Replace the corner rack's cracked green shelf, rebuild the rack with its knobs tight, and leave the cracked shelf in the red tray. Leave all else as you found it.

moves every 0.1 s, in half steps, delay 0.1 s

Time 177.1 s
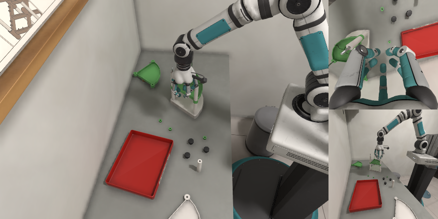C550 R507707453500600499400500497033t500475646i523492646m514519647r486519647l478492646e585587421

R470472620
R472476619
R472478614
R476480601
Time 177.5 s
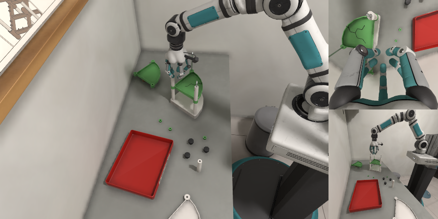C550 R500702478500600499400500497033t500475646i523492646m514519647r486519647l478492646e580593431

R481484584
R485488562
R491490543
R496494522
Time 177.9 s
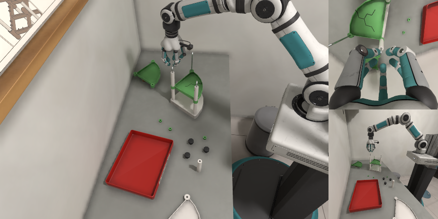C550 R496699495500600499400500497033t500475646i523492646m514519647r486519647l478492646e575601440

hold
hold
hold
hold
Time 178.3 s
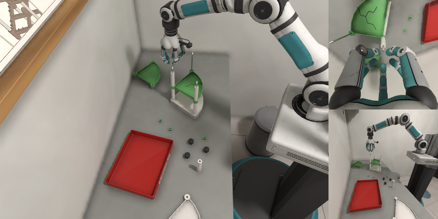C550 R495698497500600500400500497033t500475646i523492646m514519647r486519647l478492646e575603442

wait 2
R502524499
R502552499
R502568499
R503570501
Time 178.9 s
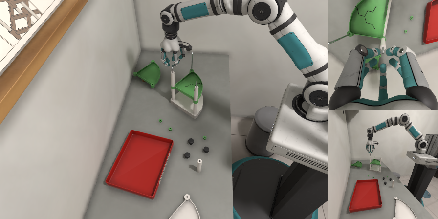C550 R495704497500600500400500497033t500475646i523492646m514519647r486519647l478492646e573604443

R504572500
R504568500
R502556499
R502542499
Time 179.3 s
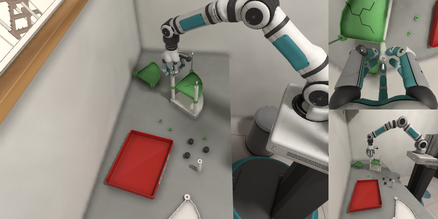C550 R495720497500600500400500497033t500475646i523492646m514519647r486519647l478492646e570610445

R503522501
R504506500
hold
hold
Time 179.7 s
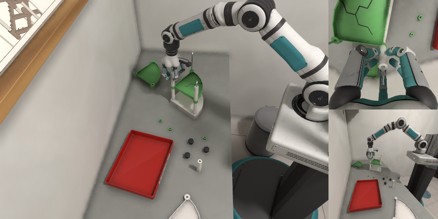C550 R495726497500600500400500497033t500475646i523492646m514519647r486519647l478492646e568612446

hold
hold
hold
R503498501
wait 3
Rt500503500i497501500m498497500r502497500l502501500
Rt500506500i494502500m496494500r504494500l506502500
Rt500509500i491503500m494492500r506492500l509503500
Rt500505500i495502500m497496500r503496500l504501500
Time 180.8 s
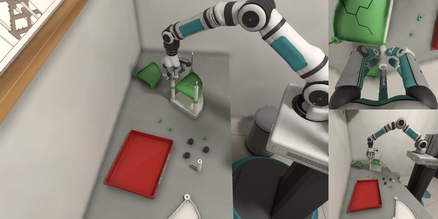C550 R496726497500600500400500497030t500477646i522493647m513518647r486518647l478493646e568612446

Rt500505500i495502500m497496500r503496500l505502500
Rt500501499i497501498m498497498r502497498l502501499
Rt500505497i492503495m494492495r506492495l508503496
Rt500509495i487504492m491488491r509488491l513504492
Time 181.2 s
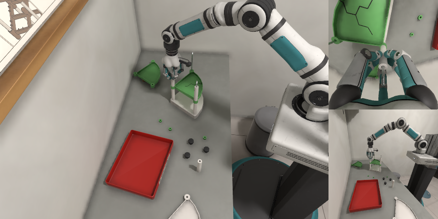C550 R496726497500600500400500497017t500483647i515495647m510513647r490513648l484495647e568612446

Rt500510495i486505492m491487491r509487491l514505492
Rt500510495
Rm492488492
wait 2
R503464501
R503430501
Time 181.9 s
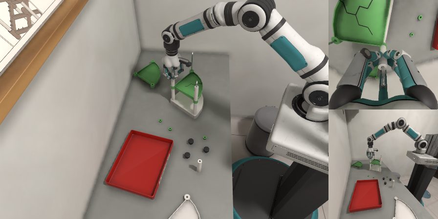C550 R496726497500600500400500497014t500484646i514495646m508512646r491512646l486495646e568612446

R503414501
R502418499
R500420500
R501418502
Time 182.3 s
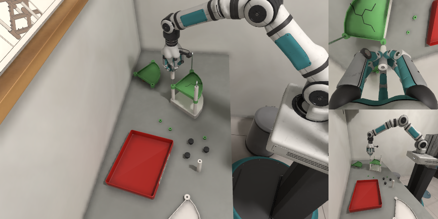C550 R496710497500600500400500497014t500484646i514495646m508512646r491512646l486495646e572606443

R503418501
R504422500
R502440499
R503460496
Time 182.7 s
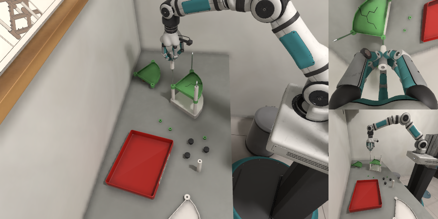C550 R496693497500600500400500497014t500484646i514495646m508512646r491512646l486495646e576601441

R502468478
R504470452
R506494418
R508522392
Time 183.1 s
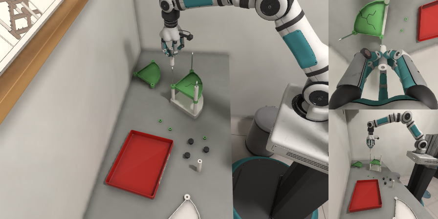C550 R496685492500600500400500497014t500484646i514495646m508512646r491512646l486495646e578597437

R509546384
R508556387m493487492r507487492l513504492
R508564392
R508566392
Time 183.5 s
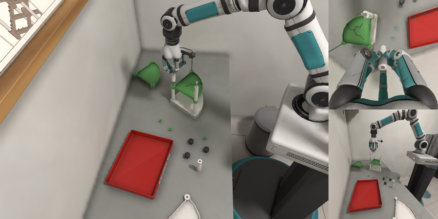C550 R497694468500600500400500497014t500484646i514495646m508512646r491512646l486495646e581591427

R509566393
R509566393
R509566393
R508566392
